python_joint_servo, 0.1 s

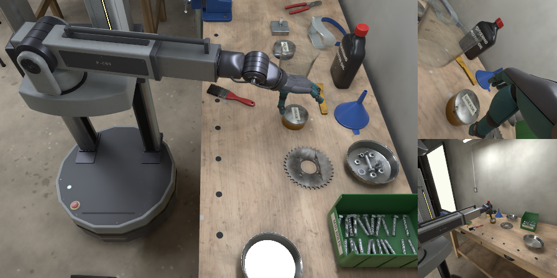R joints -79 93 141 19 -43 -42, 152 768 93, 16 30 -94, -32 92 23, 93, tips 15 -10 122, 21 103 119, 4 105 123, -13 105 119, -28 102 98. Torso joints 612. Camera 822 485 869, -57 0 -82, 0 100 0
arm.servo_j([-1.374, 1.617, 0.141, 0.326, -0.748, -0.725])
arm.gripper.move(0.093)
arm.move_thumb(0.015, -0.010, 0.122)
arm.move_index(0.021, 0.103, 0.119)
arm.move_middle(0.004, 0.105, 0.123)
arm.move_ring(-0.013, 0.105, 0.119)
arm.move_little(-0.028, 0.102, 0.098)
torso.move(0.612)

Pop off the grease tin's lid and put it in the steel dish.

arm.servo_j([-1.373, 1.617, 0.141, 0.331, -0.750, -0.732])
